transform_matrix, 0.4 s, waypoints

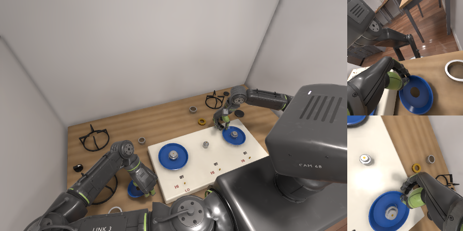R 410 -177 83, -40 -24 -89, 76 45 -46, 9, tips 14 37 123, 24 64 126, 6 58 123, -10 43 56, -22 42 51. L 251 295 58, 1 0 -100, 87 50 1, 0, tips 14 -43 123, 23 -54 125, 5 -54 124, -10 -41 57, -21 -40 52. Base. Camera -8 299 799, 61 -27 -74, -37 -93 3
right matrix: -0.510 0.763 -0.398 0.410 0.860 0.450 -0.240 -0.177 -0.004 -0.465 -0.886 0.083; gripper: 0.009; thumb: 0.014 0.037 0.123; index: 0.024 0.064 0.126; middle: 0.006 0.058 0.123; ring: -0.010 0.043 0.056; little: -0.022 0.042 0.051
left matrix: -0.495 0.869 0.011 0.251 0.869 0.495 -0.001 0.295 -0.006 0.008 -1.000 0.058; gripper: 0.000; thumb: 0.014 -0.043 0.123; index: 0.023 -0.054 0.125; middle: 0.005 -0.054 0.124; ring: -0.010 -0.041 0.057; little: -0.021 -0.040 0.052
base: 0.000 0.000 0.000

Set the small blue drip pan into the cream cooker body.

right matrix: -0.510 0.790 -0.340 0.457 0.860 0.469 -0.202 -0.163 0.000 -0.395 -0.919 0.100; gripper: 0.048; thumb: 0.015 0.011 0.124; index: 0.024 0.082 0.125; middle: 0.006 0.082 0.125; ring: -0.010 0.041 0.061; little: -0.022 0.040 0.056
left matrix: -0.449 0.892 0.049 0.256 0.893 0.449 0.010 0.258 -0.013 0.049 -0.999 0.122; thumb: 0.022 -0.083 0.097; index: 0.018 -0.031 0.113; middle: 0.005 -0.032 0.111; ring: -0.011 -0.042 0.056; little: -0.021 -0.041 0.052
